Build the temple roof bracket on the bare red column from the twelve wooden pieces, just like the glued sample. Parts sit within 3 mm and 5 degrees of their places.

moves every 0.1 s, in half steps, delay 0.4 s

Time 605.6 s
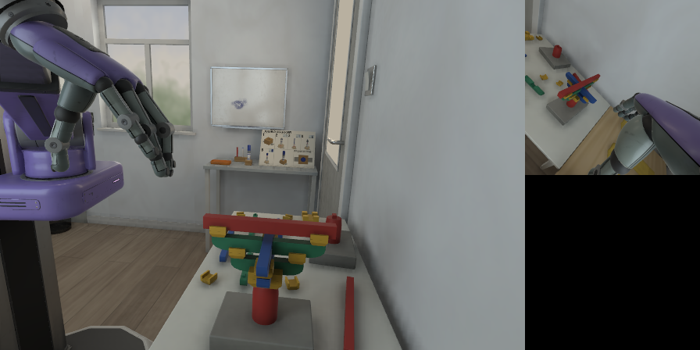C514 R464520330500600500600500504093t515490622i521603619m504605623r487605619l472601598e424478346

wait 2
Ri501500500r500493502l500498501
Ri502500500m501500500r500464501l501481507
Rm502500500r501442485l504457503
Rm502500500r503440464l509440482
Ri501500500r504463462l509453467
Rr503485473
Rl502495488
Rr500499495l501499498
R500494500l501499498
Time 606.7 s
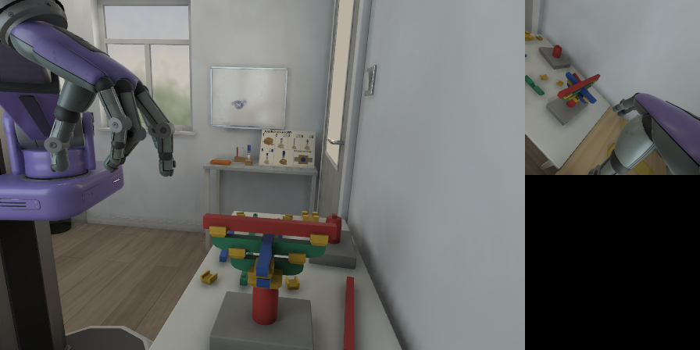C514 R464520330500600500600500504093t515490622i523603619m506605623r490539598l477546595e424478346

R500484500r500500498e500484500
R501470502l501499498e500470500
R499458503l501500498e501458502
R499448503e500450500
R500442500e502444499
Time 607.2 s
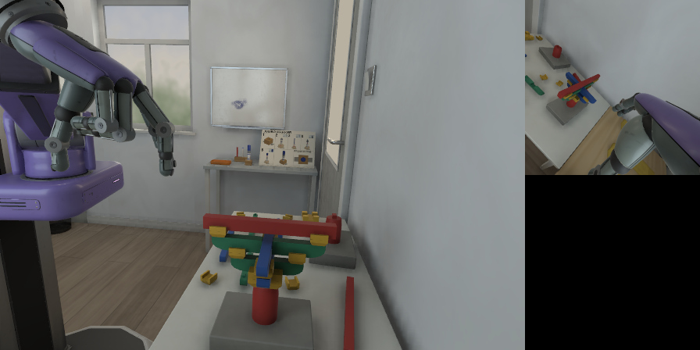C514 R464519330500600500600500504093t515490622i524603619m506605623r491532579l481533573e424477346

R500446500e499448498
R501454502e500456500
R499466503e500466500
R499464503e500464500
R500456500e497456499
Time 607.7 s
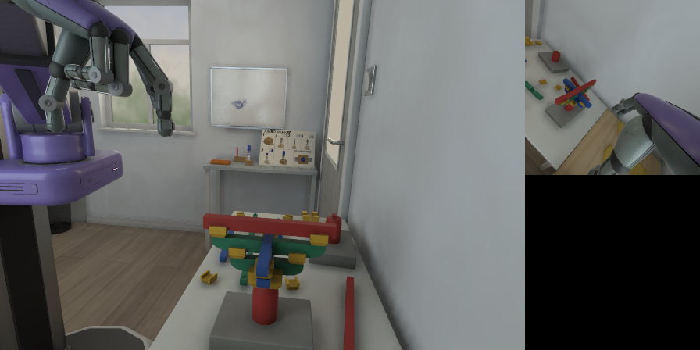C514 R464506330500600500600500504093t515490622i524603619m506605623r491532578l481532571e424463346

R500454500e500454500
R500456500e500456500
R501462502e500462500
R501472502e500472500
hold
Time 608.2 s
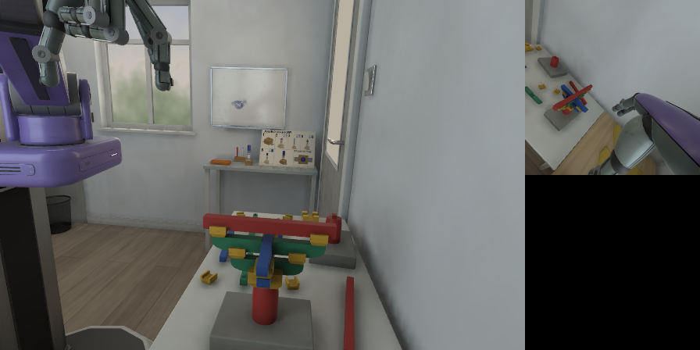C514 R464495330500600500600500504093t515490622i524603619m506605623r491532578l481532570e424452346

hold
hold
hold
hold
B500501500
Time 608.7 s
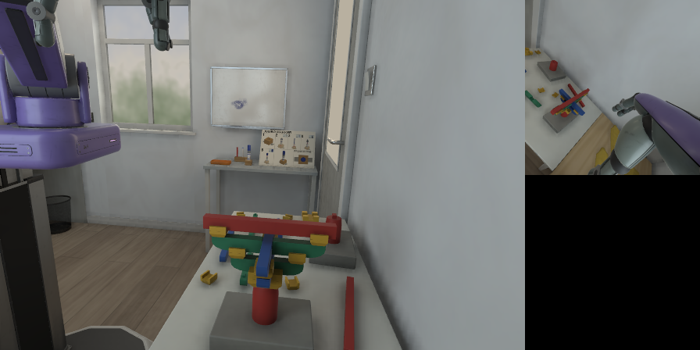C514 R464488330500600500600500504093t515490622i524603619m506605623r491532578l481532570e424447346

B501508500
B503520500
B504534500
B506545500
B507553501
B508558501
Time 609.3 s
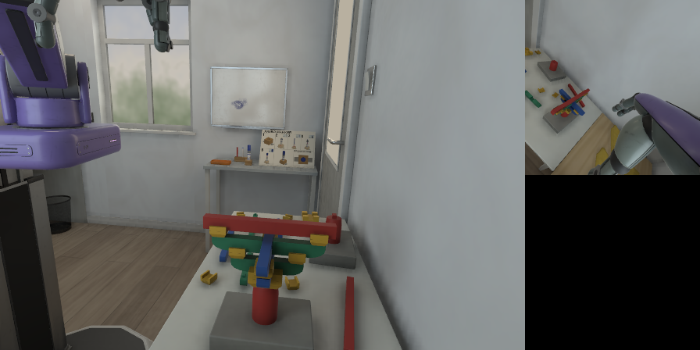C514 R464488332500600500600500504093t515490622i524603619m506605623r491532578l481532570e425446350

B507559500
B507556500
R498498501 B506547500
B505538500
B503524500
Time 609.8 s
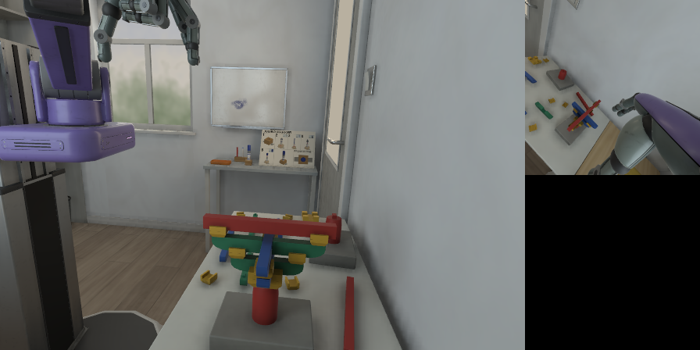C514 R467488360500600500600500504093t515490622i524603619m506605623r491532578l481532570e427447379

B501511500
hold
hold
hold
hold
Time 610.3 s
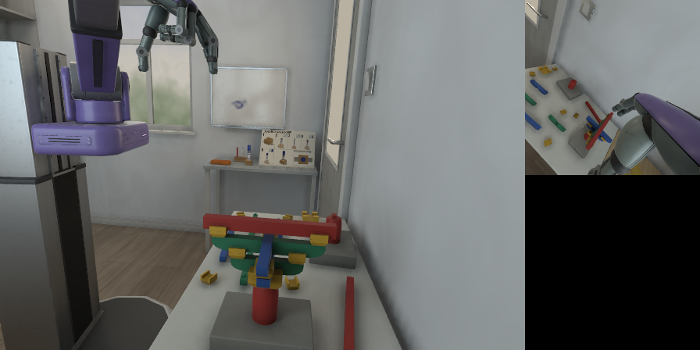C514 R468488381500600500600500504093t515490622i524603619m506605623r491532578l481532570e429447396

hold
hold
R509510514t500502500i500499500m500498500
R520524529500502500500t500505500i500496501m500495500
R535542552t500508500i500493502m500492500
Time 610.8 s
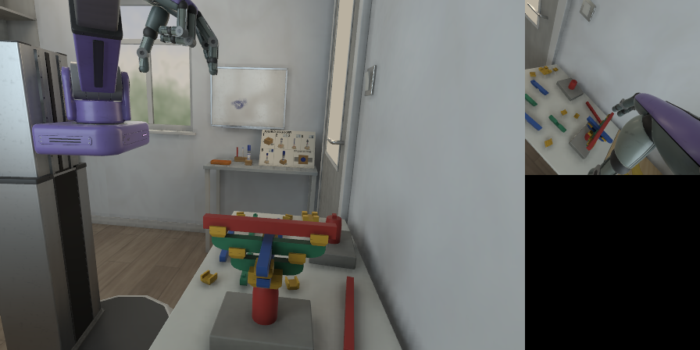C514 R468488381500600500600500504093t515490622i524603619m506605623r491532578l481532570e429446396

R544556567500502500500t500510500i500491503m500490500
R554566579500502500500t500510500i500491503m500490500
R555568581500504500500t500505500m500495500
R556568582t500504500i500498500m500497500
R556568582499502498500t500501500
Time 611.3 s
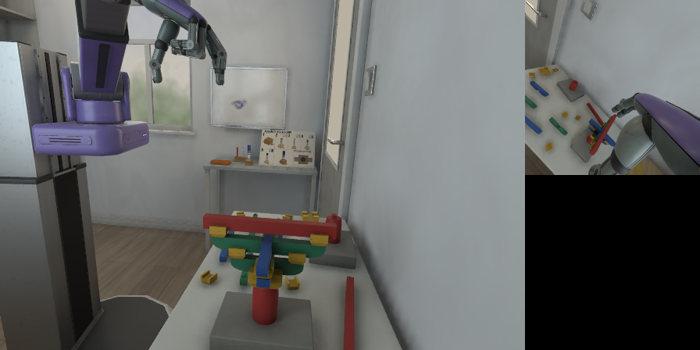C514 R474495388500600500600500503086t515497622i524598621m506599623r491532578l481532570e434454405

R556568582499502498500t500507500i500497501m500495500r500499498l501500499
R556568582499504498500t500501500i500499500m500499500r500500499l501500500
R558570582t500504500i500497501m500497500r500500499
R556570582502502499500t500497500i500501500m500502500r500500501
R555568581502502499500
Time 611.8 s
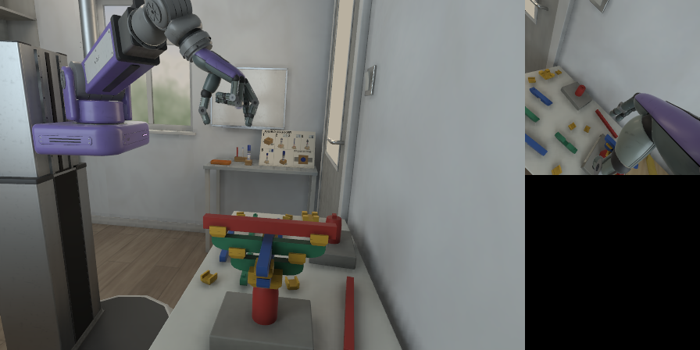C514 R489514410499600500600501501071t515505622i524591623m506591623r491532578l481532570e445470425

R555568581499502498500
R557568580499502498500r500500499
R558570582501504497500r500500499
R558570582
R556568582500502500500
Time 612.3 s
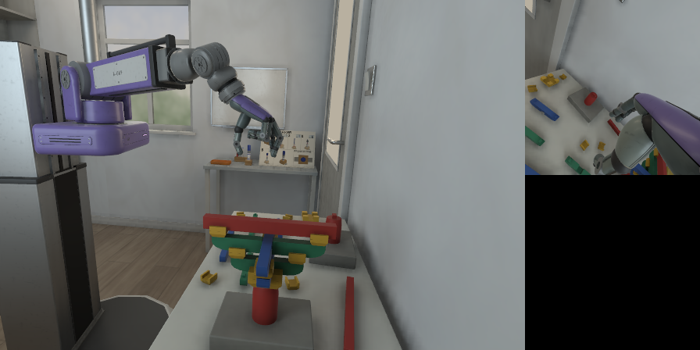C514 R504533432499600500600501498069t515506622i524590623m506590623r492531579l482532570e456485444

R558568582500502500500
R558568582
R557568580
R557570580501502497500
R557570580
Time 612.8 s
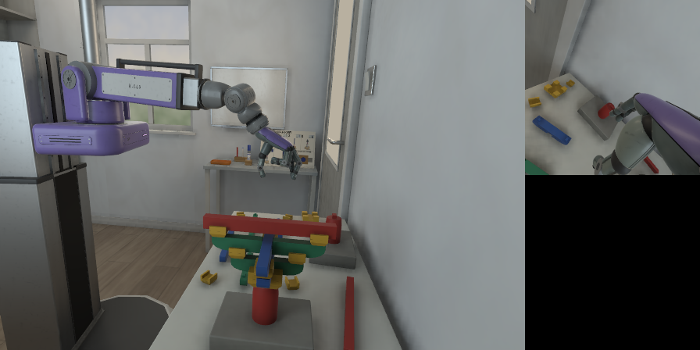C514 R520552454499600500600501496070t515505622i524590623m506590623r492532578l482532570e470501462

R555568581
R557568580
R556568578
R552562571
R545554563
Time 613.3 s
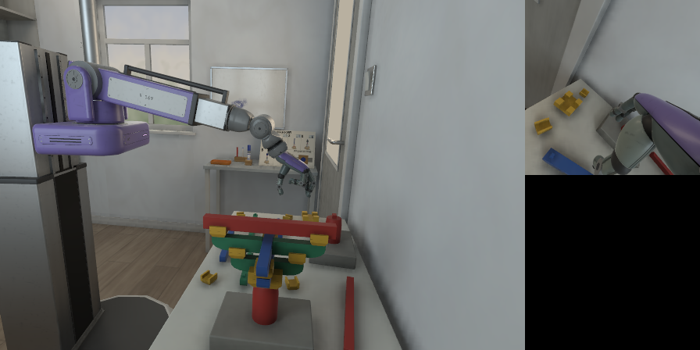C514 R535571476500600500600500495070t515505622i524590623m506590623r492532578l482532570e484517479

R533540546
R520526529
R508510512
hold
hold
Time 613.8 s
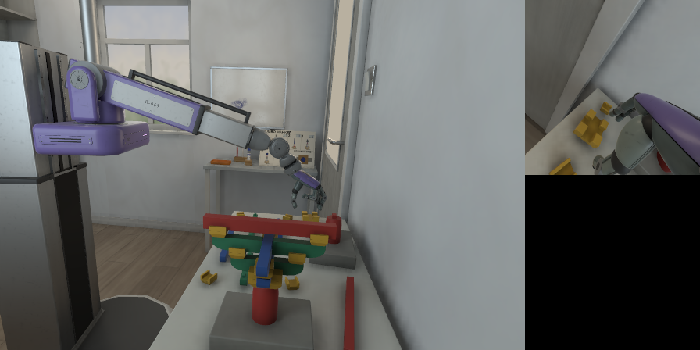C514 R549588495500600500600500495070t515505622i524590623m506590623r492532578l482532570e497531494

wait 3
R497496499
hold
hold
R499498498
hold
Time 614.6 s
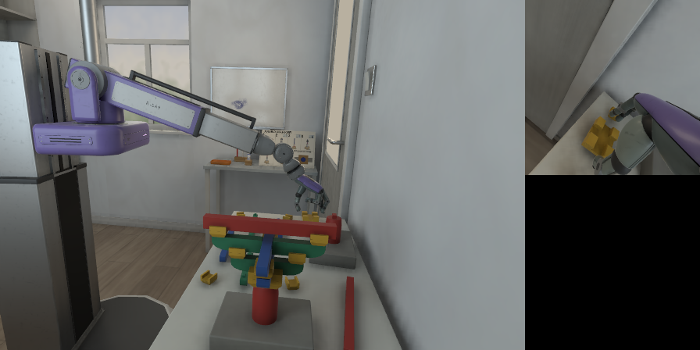C514 R550590498500600500600500495070t515505622i524590623m506590623r492532578l482532570e498532495

R499500498
R499510498500502500500
R499520498
R499526498
R497526499t500502500i500499500m500498500
R497522499t500506500i500496500m500495500
R499514498t500509500i500493500m500492500
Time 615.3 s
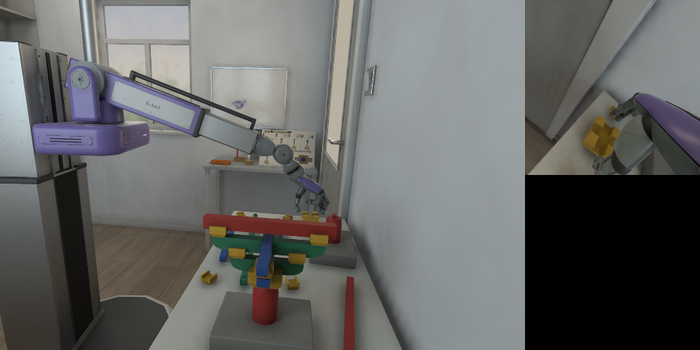C514 R551593498500600500600500494070t515505622i524590623m506590623r492532578l482532570e499534495

R499506498t500511500i500490500m500490500
R497502499i500490500m500489500
Rt500501500i500499500m500499500
R498500501i500497500m500498499r500499499
Rt501510498i499495500m500495498r500499496l501499497
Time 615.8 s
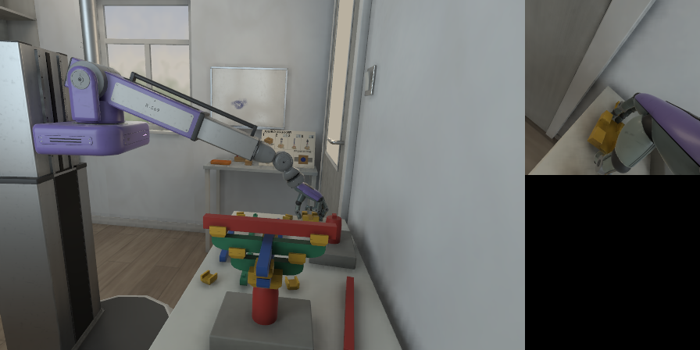C514 R551598498500600500600500494054t515513622i524583623m506583623r492532578l482532570e499539495

R499500498t501516497i499491500m500491498
Rm500492499r500499496l502499496
Rt501518496i499488499m500489498r500499496l502500496
Rt501518497r500499496l502500496
Rr500499496l501499496
R497496499t501517497i499489499r500499496l500499496
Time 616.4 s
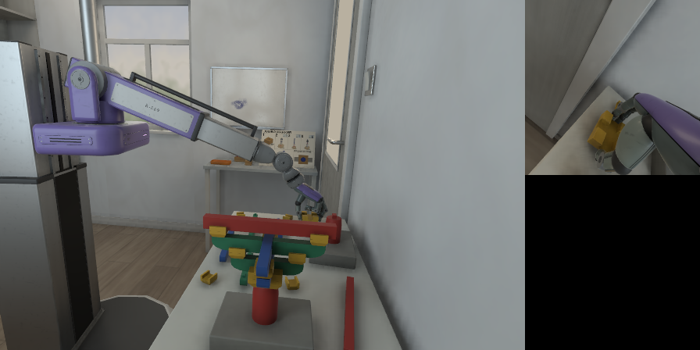C514 R551598498500600500600500494051t515513622i524580623m506580623r492530575l483531567e499539495

R497480499
R499458496r500499496l500500497
R502428480r500499496
R505408458500502500500
R508408430498504501500i500490499r500500497l500501499
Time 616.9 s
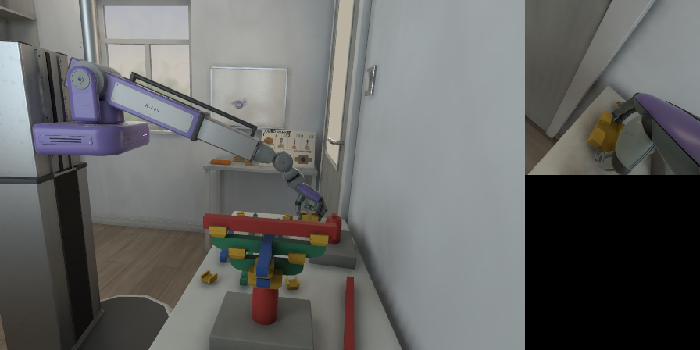C514 R550597498500600500600500494051t515513622i524579623m506579623r492529570l483530560e499538495

R509420408498506501500
R511428397498508501500
R512434392498510501500r500501497l501500500
R512446388498510501500
R511458384500510500500
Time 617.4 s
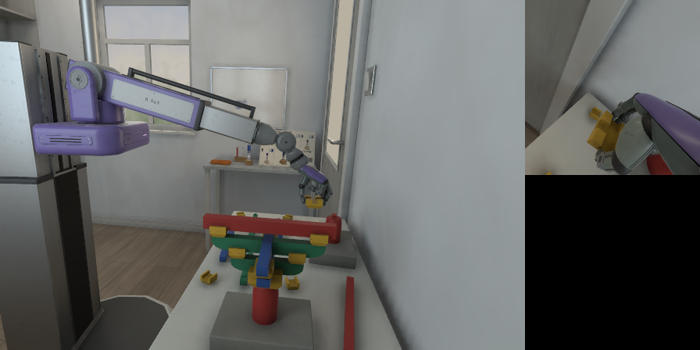C514 R552576484500600499600500491051t515513622i524579623m506579623r492528566l483531557e500520485

R511474390499510498500
R509492404500508500500
R508502430502506499500
R504506456
R499504479499502498500
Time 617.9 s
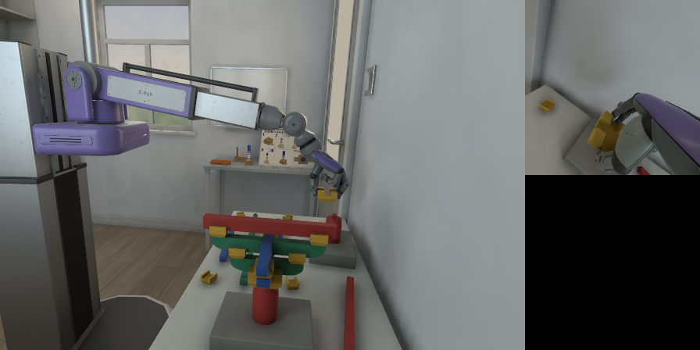C514 R556563454499600499598500482051t515513622i524579623m507579623r492529564l483531556e504509461

hold
hold
hold
hold
hold
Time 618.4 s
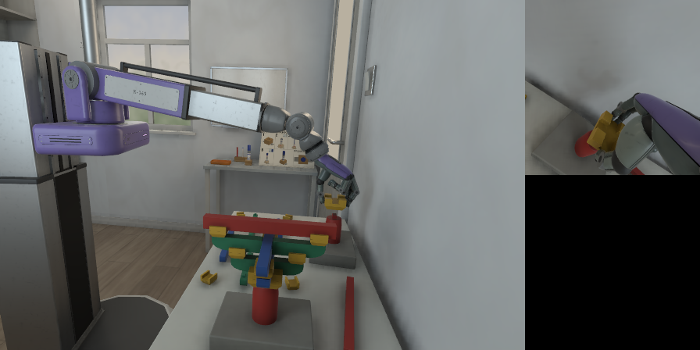C514 R557564443500600500598500479051t515513622i524579623m507579623r492529564l483531556e505510452

hold
R498498501
hold
R498498501
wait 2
R502502499
R504506501498502501500
R503510501t502518496
R500510500
R497512499
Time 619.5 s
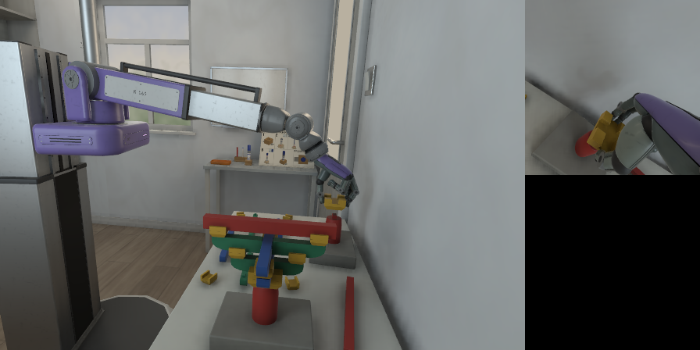C514 R557565443500600500598500479051t515513622i524579623m507579623r492529564l483531556e505511453

R497514499
R498512501
R498508501
R498506501
R497506499
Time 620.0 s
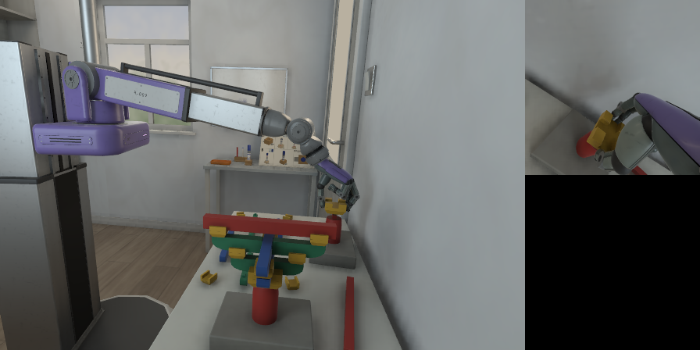C514 R558569444499600499598500478051t516513622i524579623m507579623r492529564l483531556e506514453

R500506500
R500504500
hold
hold
hold
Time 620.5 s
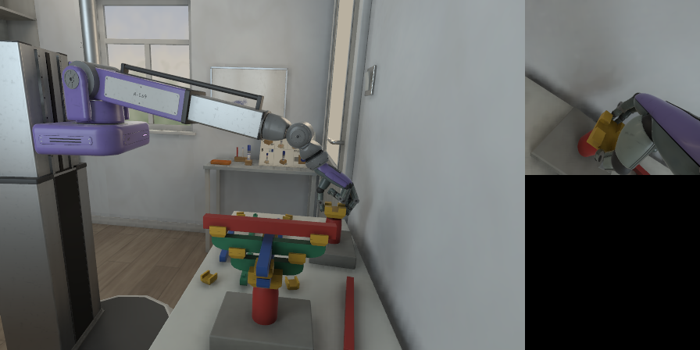C514 R558571443500600499598500478051t516513622i524579623m507579623r492529564l483531556e506516453

R498500501t500509499i499495500m500495500r500500499
R498502501t501500500i501500500m500499500r500500501
Rt500499500i500501500m500501500r499500500
Rr500500499
Rt500499500i500501500m500501500r500500499
Ri500501500
Rt500495500i500505500m500505500r500500501l500500501
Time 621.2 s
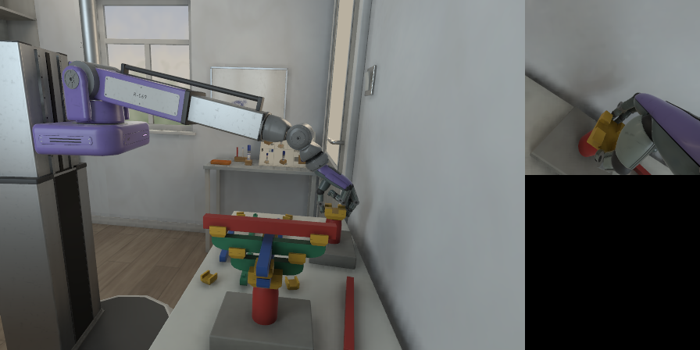C514 R558572443500600499598500478053t516512622i525580623m507580623r493529565l483531557e506516453

Rt500492499i500508500m500508500r499500503l500499505
Rt500494500i499508500m500508500r499501509l499500508
R497496499t500498500l500500506
R497482499r500502506l500502508
R495464498t499503500i500498500m500498500r500502505l500502507
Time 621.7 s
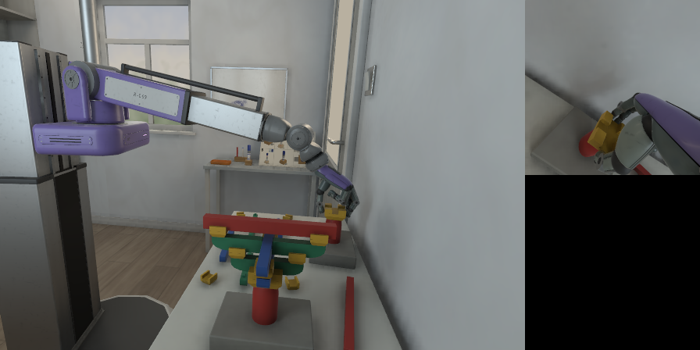C514 R558572444500600499598500478060t516508622i524584623m507584623r493529565l483531557e506517453

R478446486499498498500t499506500i500494501m500494500
R459438472499496496500t500509500i500492500m500491500
R432466456501496496500t500510500i500490500m500490500
R411502444499494496500t500508500i500491500m500489500
R402528441497494497500t500506500i500491500m500489500
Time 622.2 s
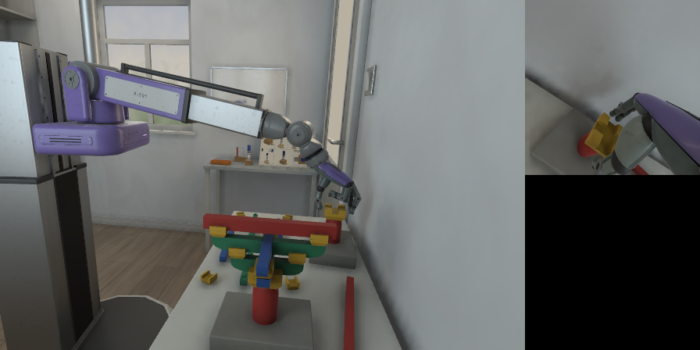C514 R557567443500600499598500479068t515506622i524589623m507589623r492531577l482532569e504511452

R405540444497494497500t500505500i500491500m500494500
R409548449498494501500t500505500i500494500m500495500
R409556451496494501500t500506500i500495500m500496500
R410554448496496501500t500500499i500498500m500499500
R409550444499496503500t500505498i500496499m500496499r500500499
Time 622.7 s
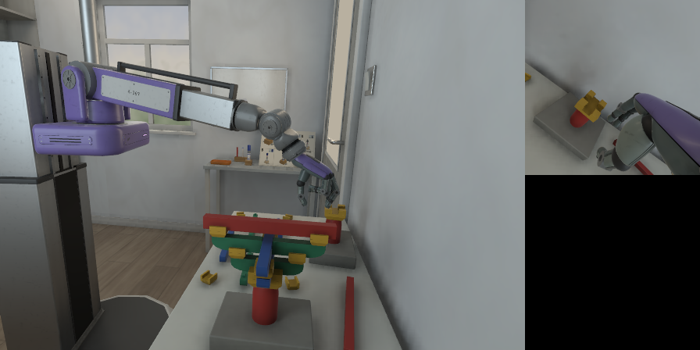C514 R536565430504600497599496483040t515518622i524574623m507573623r492532578l482532570e482512441

R414548441501496504500t500502500i500499500m500499500r499500500
R419548437502496506500t500501500
R430542437504496505500t500506499i500497500m500497499r500499498l500500499
R445536445504498505500t500502500i500501500m500501500r500500499l500500501
R464524457504500505500m500501500
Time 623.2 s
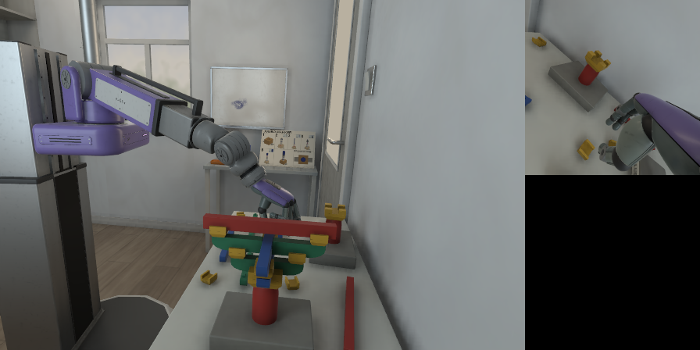C514 R512579415504600496599496488028t515524621i524567623m507568623r492532578l482532570e461524429

R477516470503500503500i500502500
R489506485
hold
hold
hold
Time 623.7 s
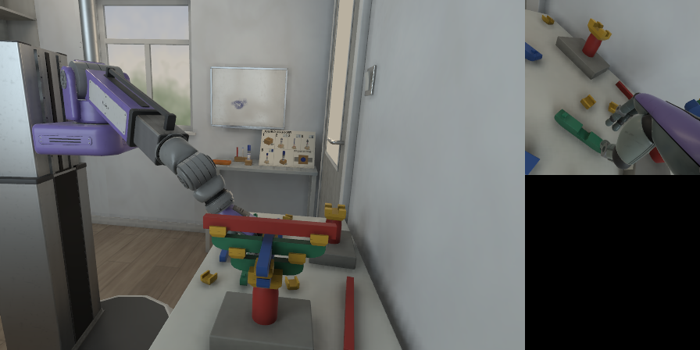C514 R497589401500600500600500491026t515527622i524568623m507568623r491532578l482532570e452530416

hold
hold
R503500501
hold
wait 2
R500510500501498502500
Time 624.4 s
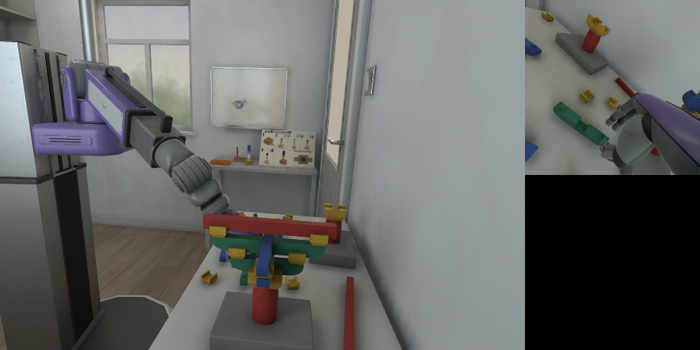C514 R496589400500600500600500490026t515527622i524568623m507568623r491532578l482532570e452530415

R500524500
R500528500
R500526500t500502500i500498500m500499500
R498520501t500505500i500495500m500495500
R498514501i500495500
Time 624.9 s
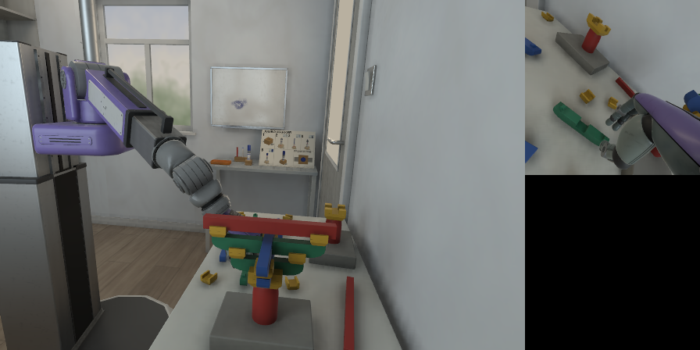C514 R497591400499600500600501491026t515527622i524568623m507568623r491532578l482532570e452533415

R500508500t500504500i500494499m500495500
R500504500t500504500i500495499m500495500
Rt500504500m500495500
Rt500499500i500503500m500495500
Rt500506498i499499500m499498499r500499499l501500500
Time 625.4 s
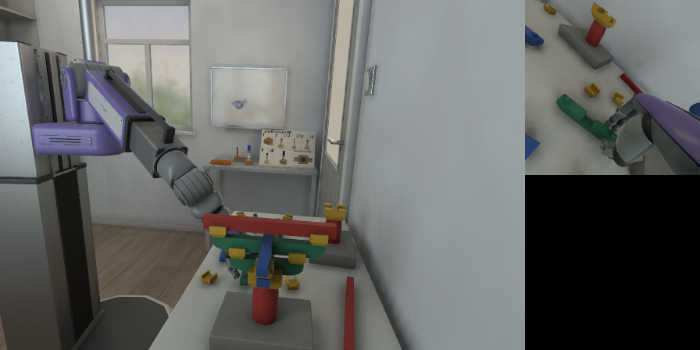C514 R497597400499600500600501491017t515531622i524563623m507563623r491532578l482532570e453537415

Rt501514495i499496499m499495497r500499496l501500497
Rt502519492i499492498m499493495l502499496
R500500500t502517494m500492496r500499496
Ri499491498m500490496r500499496l502500496
Rr500499496l501500496
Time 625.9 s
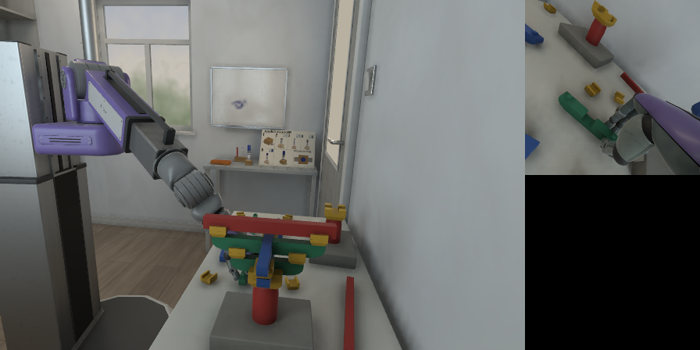C514 R497597400499600500600501491013t515533622i523562623m506560623r491531578l482532570e452537415

Rt501516494r500499496l501499496
R498494501m499491496r500499496l501499496
R498486501i499493498r500499496l501500496
R500474500r500499496
R501464502r500500496
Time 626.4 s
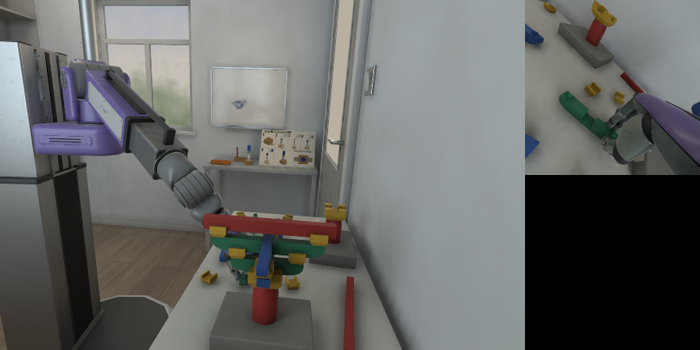C514 R497598400499600500600501491011t516534622i524560622m507560623r492530572l483531563e453537415

R500466500r500500496l500501498
R500476500
R500488500
Rr500500497
hold
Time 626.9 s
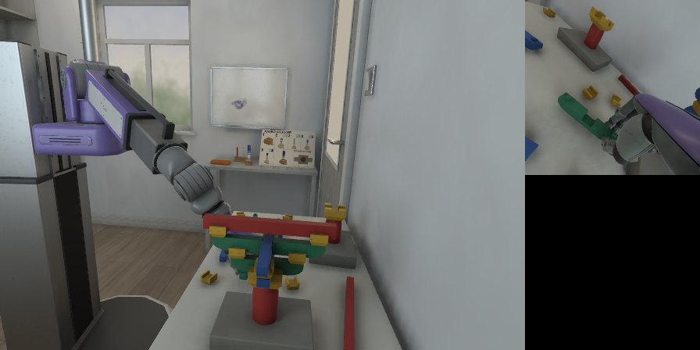C514 R497592400499600500600501491011t515534622i524560622m506560623r492529567l484531558e452532415

hold
R506490513497500499500
R518480528497500497500
R535468547496502495500
R554456558494502496500
R569444559497500497500
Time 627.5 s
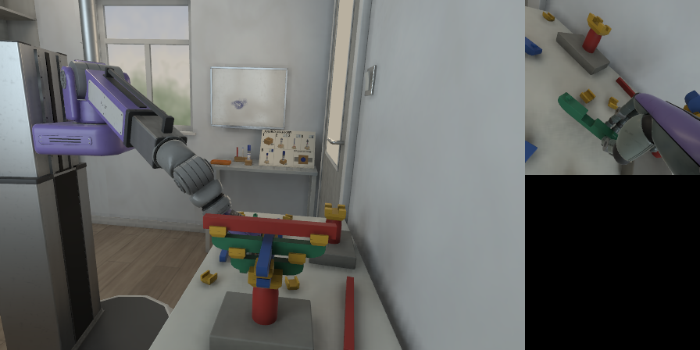C514 R497590400499600500600501491011t515534622i524560622m506560623r492529564l483531556e453530416

R578438554501500497500
R584438549508502497500
R587440544509502497500
R588438540512502498500
R589438539512502498500
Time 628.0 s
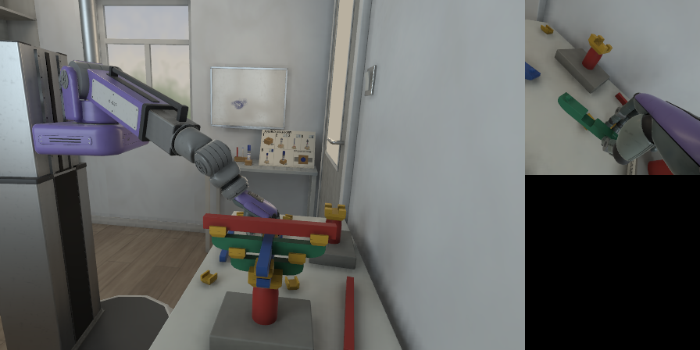C514 R511578413502600497600498491011t515534622i524560622m506560623r492529564l483531556e464520429

R591440539512502498500
R591446537510504499500
R585470532502504499500
R575494527493504498500
R555506519491504499500
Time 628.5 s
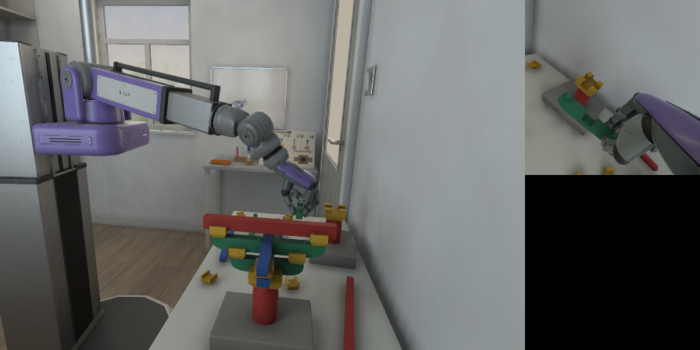C514 R534562425503600505599498488011t515534622i524560622m506560623r492529564l483531556e485508434

R532508512492502501500
R515506506
hold
R497498499499500498500
hold
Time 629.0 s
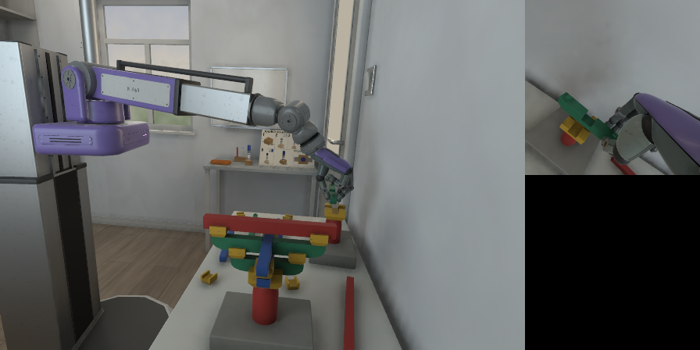C514 R554558432502600504599498485011t515534622i524560622m506560623r492529564l483531556e502506441

hold
R498498501
hold
hold
R496498499
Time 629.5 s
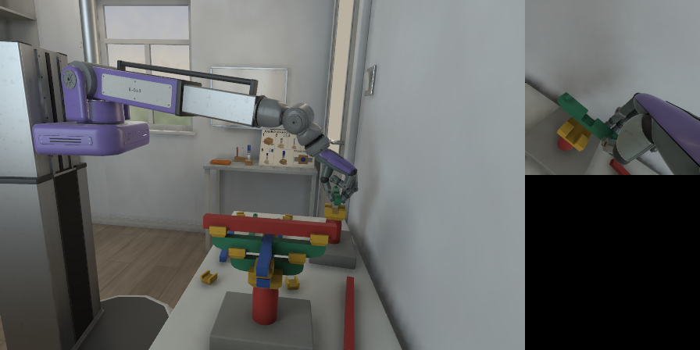C514 R555559433503600502599498485011t515534622i524560622m506560623r492529564l483531556e503506441

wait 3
R499504503494502502500
R501510504489502504500
R501512504
R499510503496500501500
R498508501
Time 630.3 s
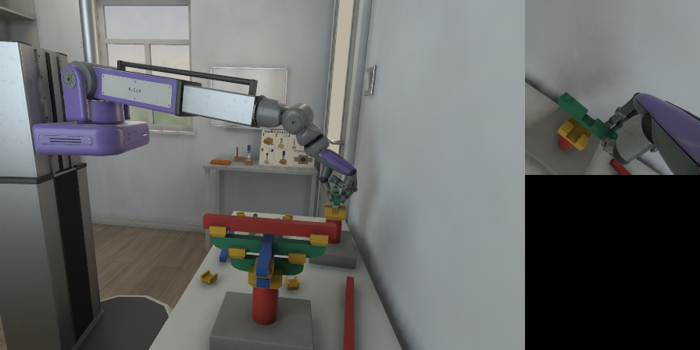C514 R555559433502600500599498484011t515534622i524560622m506560623r492529564l483531556e502506442

R497508499
R497508497504500499500
R499508496508500497500
R499508496508500497500
R497508499508500499500
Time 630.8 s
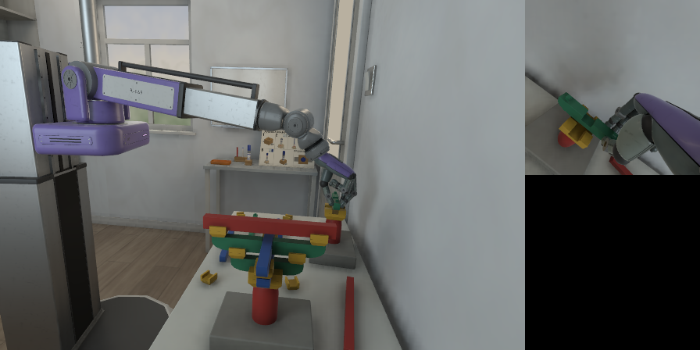C514 R555563433500600496599499484011t515534622i524560622m506560623r492529564l483531556e503509444

R498506501
R498504501
hold
R497500499
hold
